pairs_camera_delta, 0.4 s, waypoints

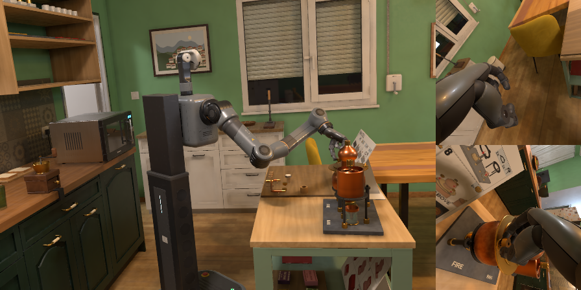R 543 57 1823, -14 94 -30, 91 1 -41, 17, tips 17 31 123, 25 65 125, 6 65 124, -13 42 57. L -10 -114 2649, 8 98 20, -81 18 -56, 17, tips 17 -23 108, 26 -69 109, 6 -44 75, -13 -40 67. Base. Camera 1464, -8 -98 -20

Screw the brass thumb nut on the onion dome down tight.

R: position x=+1 y=+1 z=-1 rotation rx=-0.5 ry=-4.1 rz=-0.6 grip=+2 thumb thumb_x=+0 thumb_y=-1 thumb_z=+0 index index_x=+0 index_y=+1 index_z=+0 middle middle_x=+0 middle_y=+1 middle_z=+0 ring ring_x=+0 ring_y=+0 ring_z=+1 | L: position x=+0 y=+0 z=+0 rotation rx=+0.0 ry=+0.1 rz=+0.0 thumb thumb_x=+0 thumb_y=+1 thumb_z=+0 index index_x=+0 index_y=+0 index_z=+0 middle middle_x=+0 middle_y=+0 middle_z=+0 ring ring_x=+0 ring_y=+0 ring_z=-1 | base forward=+0 left=+0 turn_left=+0.0
